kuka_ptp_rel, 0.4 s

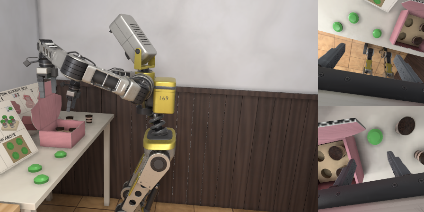R joints 82 47 -82 93 77 -85 46, 523 -234 149, 20 0 -98, -1 -100 0, 70. L joints 118 38 -98 87 -68 101 -131, 466 189 335, 0 0 -100, 0 -100 0, 110. Torso joints 414. Base. Camera -85 1388 602, 3 -97 -24, -100 -4 4

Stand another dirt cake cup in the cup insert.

R: PTP_REL {A1 -0.83, A2 2.79, A3 -1.51, A4 -14.24, A5 2.63, A6 5.90, A7 -17.76}
L: PTP_REL {A1 0.11, A2 -0.07, A3 0.06, A4 -0.13, A5 0.08, A6 0.15, A7 -0.02}
SET_torso({t1 -1.2})
